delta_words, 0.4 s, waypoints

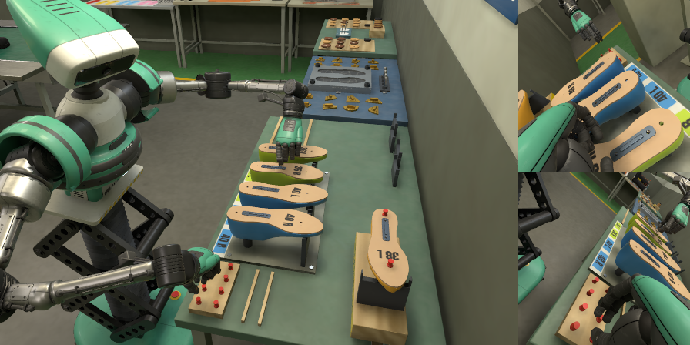R -158 701 586, 2 100 6, 23 -6 97, 13, tips 15 33 123, 23 61 125, 6 61 124, -10 40 66, -21 39 59. L 60 648 1015, -1 100 1, 24 0 97, 13, tips 17 -27 107, 17 -66 108, 6 -43 74, -10 -40 66, -22 -39 59. Base. Camera 802, -2 56 83, 100 3 0

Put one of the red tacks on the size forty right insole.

R left 6 down 30 away 8 tipaway 1 open 2t500498500i500501500m500501500r500500500l500501500 L right 0 tipaway 0 close 1t500500500i500500500m500500500r500500500l501499500 B500500500
